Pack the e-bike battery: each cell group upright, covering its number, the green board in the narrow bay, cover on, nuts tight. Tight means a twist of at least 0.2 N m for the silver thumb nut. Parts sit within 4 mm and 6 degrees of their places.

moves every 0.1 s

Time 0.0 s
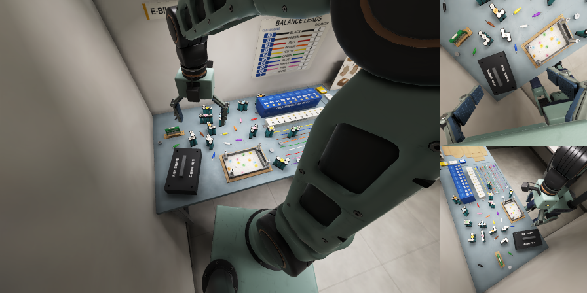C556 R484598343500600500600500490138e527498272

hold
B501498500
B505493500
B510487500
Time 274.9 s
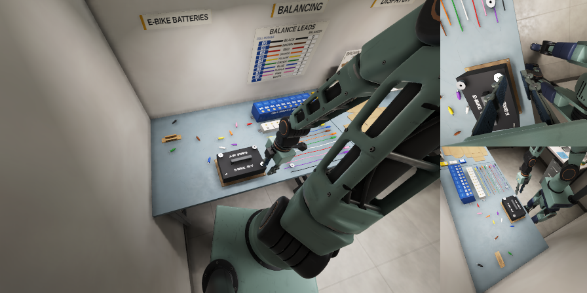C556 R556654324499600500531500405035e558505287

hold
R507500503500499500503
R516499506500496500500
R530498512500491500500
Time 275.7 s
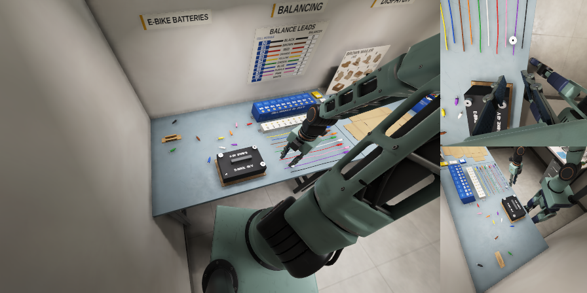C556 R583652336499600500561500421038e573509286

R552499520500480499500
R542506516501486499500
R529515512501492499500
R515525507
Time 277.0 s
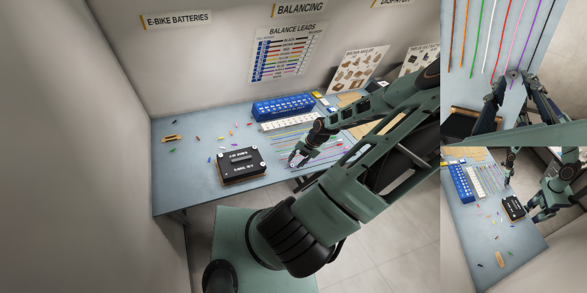C556 R599674342500600500575500433038e591528298

hold
R500504500
R500509500
R500514501
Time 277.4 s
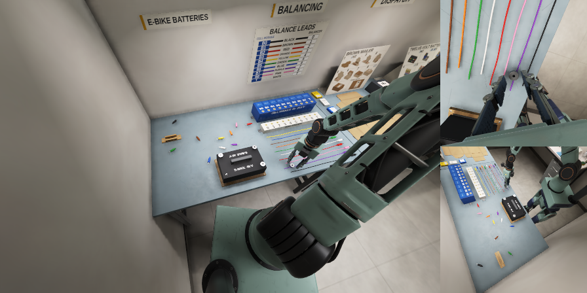C556 R599676342500600500575500433038e591529300

R501516500e506512507
R500514499
R500509500
hold
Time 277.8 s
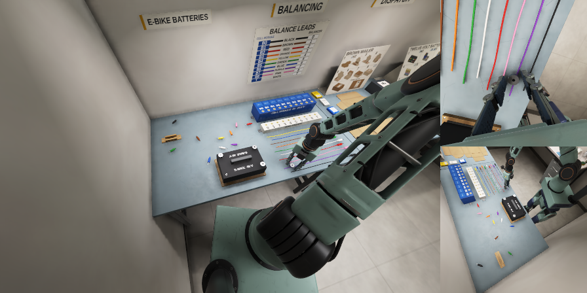C556 R599681342500600500575500433038e593533302

hold
hold
R500500500500500500472
hold
hold
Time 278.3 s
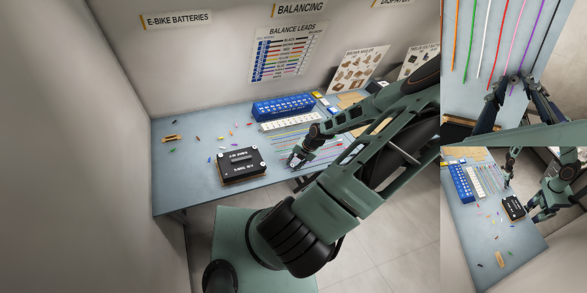C556 R599681342500600500575500433030e593533302

hold
hold
hold
hold
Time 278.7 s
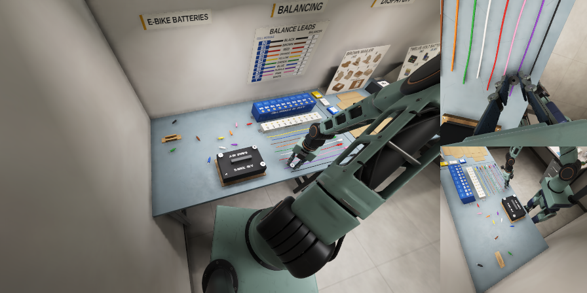C556 R599681342500600500575500433023e593533303

hold
R500493500
R500483500
R500470500
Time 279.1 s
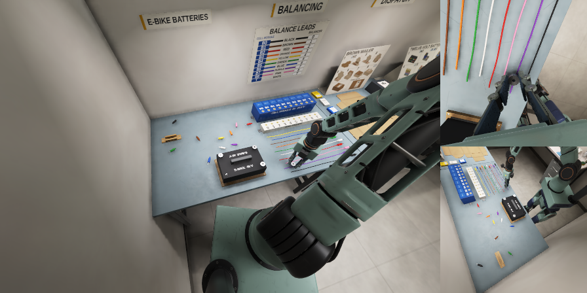C556 R599676342500600500575500433023e592531301

R500460499
R500455499
R498455500
R489465498500495501500e489480478
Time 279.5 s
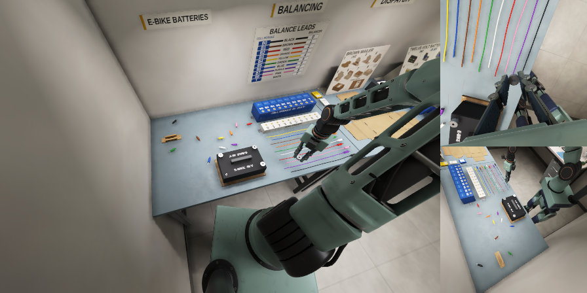C556 R599657342501600501575500434023e586520290

R480474496500488501500e489484483
R469486493499474500500e489488488
R460494491499460500500e491491491
R457498490500452500500e494494494
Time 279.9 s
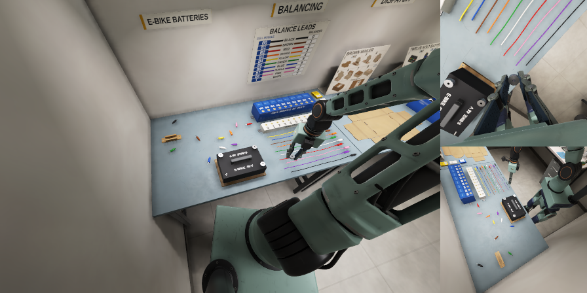C556 R586652339501600500594499466023e581513284

R458499491500449501500e497496495
R460501491499448501500e500499497
R463501492499449500500e502501498
R464500492500449500500e503502500
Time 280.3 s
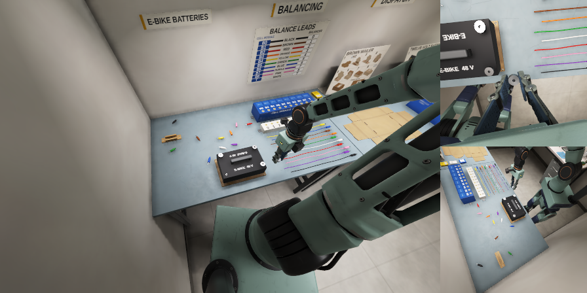C556 R567651335501600500586499551023e580512283

R464500492500448501500e505502501
R465500492499447501500e506505503
R466501492499448500500e507507505
R466501492500449500500e507507507
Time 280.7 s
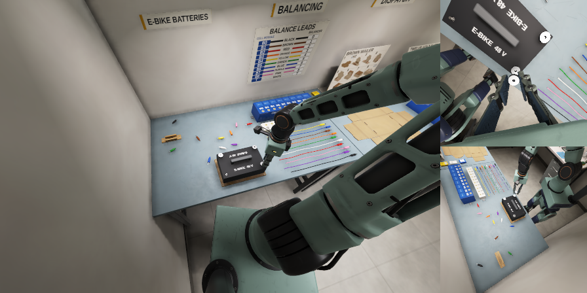C556 R552652331501600500523500597023e582514284

R465500492500448501500e507508510
R465500493500448501500e507510513
R464500492499448500500e507512517
R463500491500448500500e504514521
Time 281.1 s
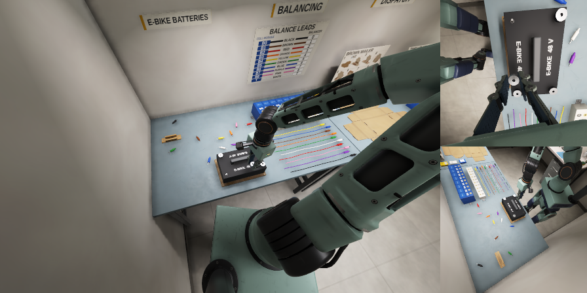C556 R538652328500600500455500589023e584518290

R462501491500449500500e501514523
R460500491500451500500e496515527
R458500491499452500500
R462501492499459501500
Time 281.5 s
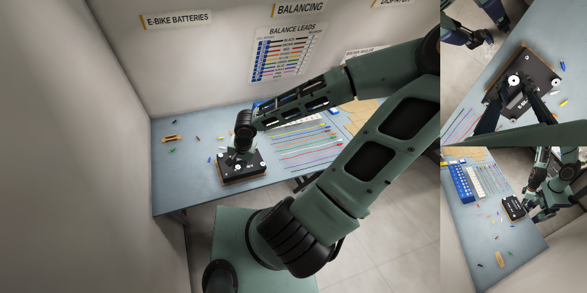C556 R519652324501600500404501527023e582524302

R468503493499468501500
R476506494500478501500
R481509495500487501500
R489511497500494500500
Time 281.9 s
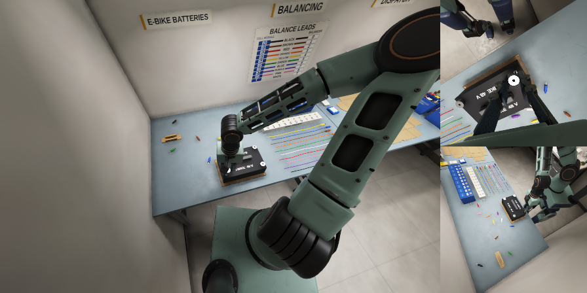C556 R510654321500600500400500499023e576528312

R495511499
R499507500
R500502500
hold
hold
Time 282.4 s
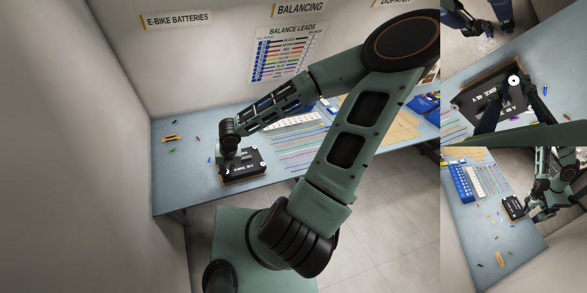C556 R508657321500600500400500497023e574530316

hold
R500501500
R500503500
R500504500
R500504500
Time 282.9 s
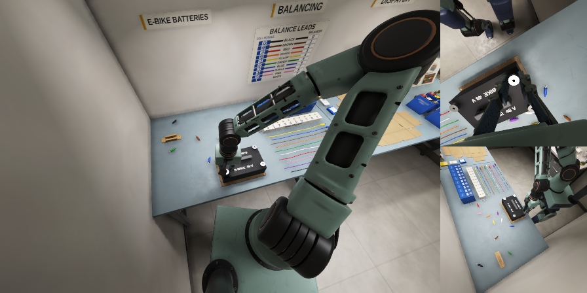C556 R508658321501600500400500497023e573530316

R500504500
R500504500
R500504500
R500504500
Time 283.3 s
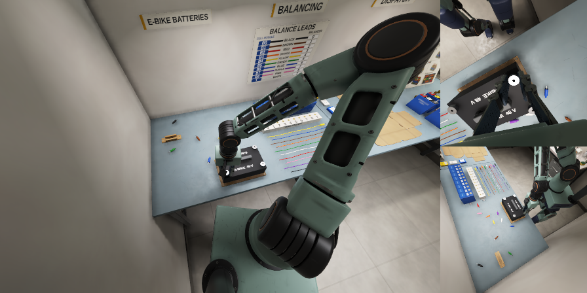C556 R508660321500600500400500497023e573531318

R500503500
R500503500
R500500500
hold
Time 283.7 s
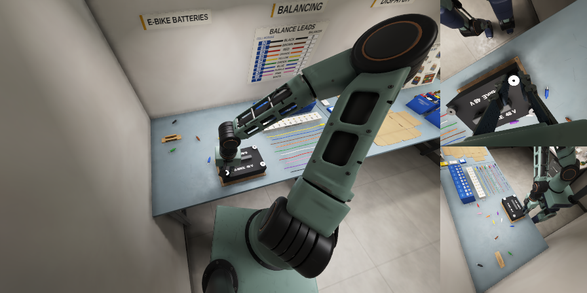C556 R508661321500600500400500497023e573532318

hold
hold
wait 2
R500500501500515500500
R499500501500532501500
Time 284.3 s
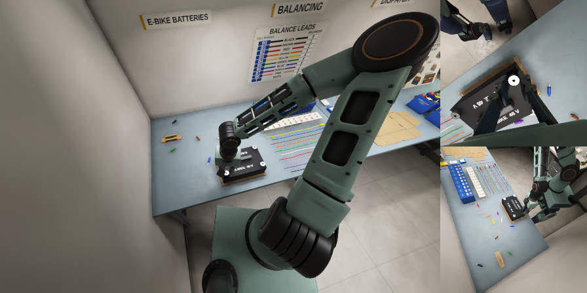C556 R508661321500600500401500513023e572531318

R499500501501544500500e491491497
R499500501500551500500
R499500501500555501500
R499500501501555500500
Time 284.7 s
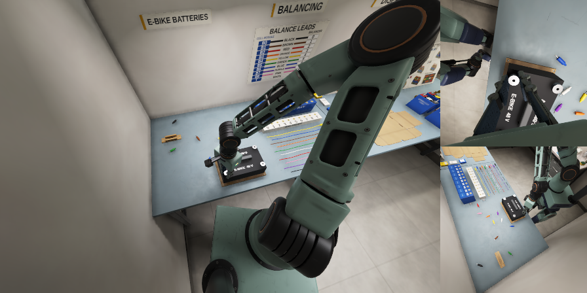C556 R508661321500600500438500578023e567527316

R500500501500555500500e486488495
R500500502500556500500
R500500502501556500500e485489494
R500500502501555500500
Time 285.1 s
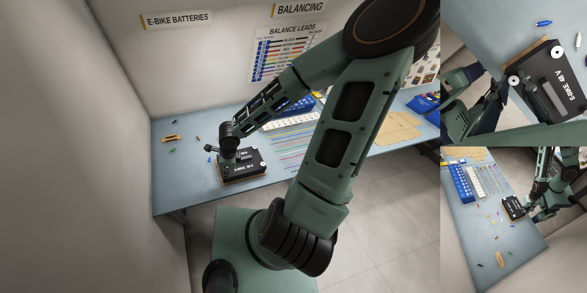C556 R508661322500600500517500598023e561522314

R500500502500555500500
R500500502500555500500
R500500502501555500500e482488492
R501500501501556500500
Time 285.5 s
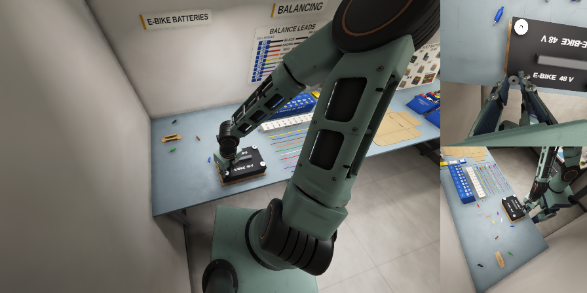C556 R508661322500600500585500553023e553517311

R501500501501556500500
R501500501500555500500
R501500501500555500500e482492493
R501500501501555500500
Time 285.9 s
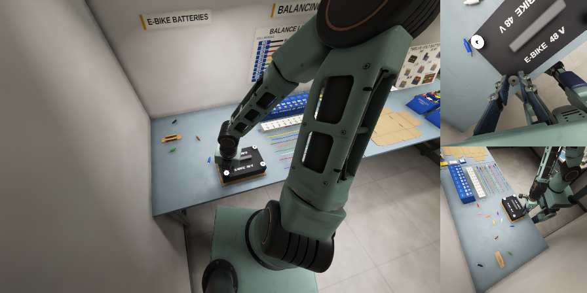C556 R508661322500600499596500473023e545513307

R500500500501555500500
R500500500501556500500e482494492
R500500500500555500500
R500500500500556500500
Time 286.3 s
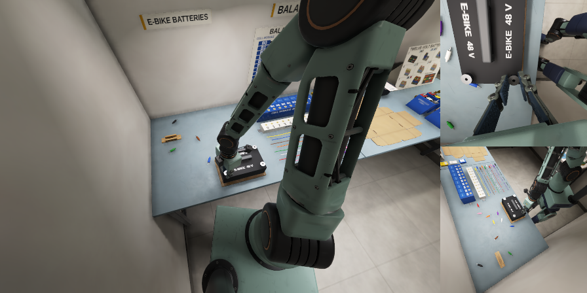C556 R509661322500600499543499410023e537510304

R500500500501556500500
R500500499500554500500
R499500499500547500500e477496490
R499499500500537500510e476496489
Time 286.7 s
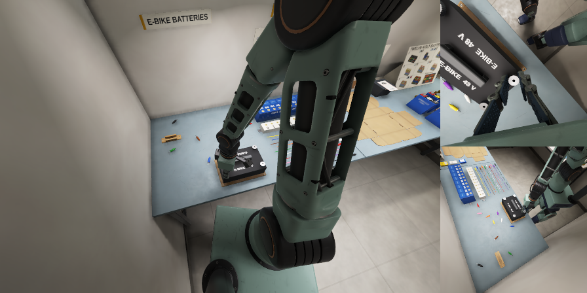C556 R509661321500600500470500405024e529508300

R499499500500521500500
R500500500500507500500
hold
R501500499
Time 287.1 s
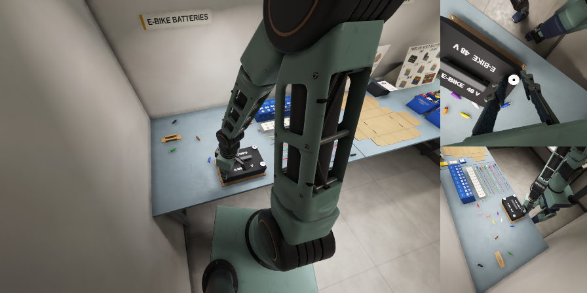C556 R508661322500600500458500409034e525508299

hold
hold
hold
R500500500500485500500
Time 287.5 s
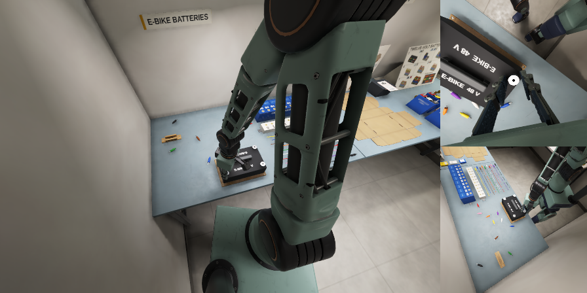C556 R509661322500600500461500408034e526508298

R500500500500468500500
R500500501500456499500
R500501501500449499500
R500501501500445500500
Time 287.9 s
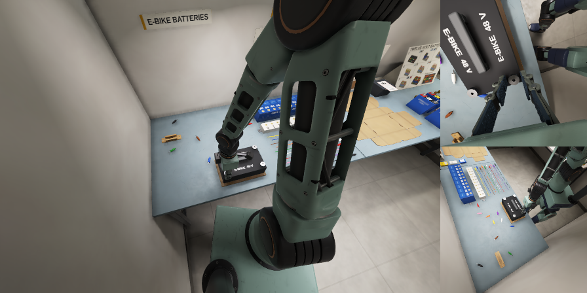C556 R509661322501600500518500402034e529508300

R500500501500444500500
R500499501500445500500
R499500501500445500500
R500501501500445500500
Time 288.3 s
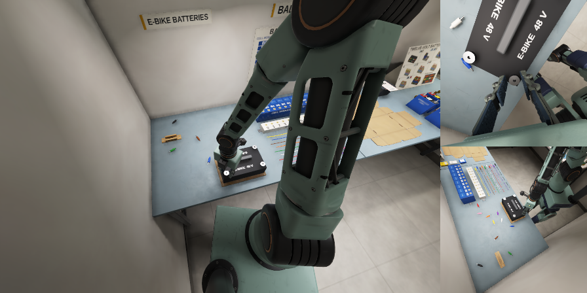C556 R508661322500600500586500449034e535509303

R500500500500445500500
R499500500500445500500e521506508
R499500500500445500500
R499500500500445500500
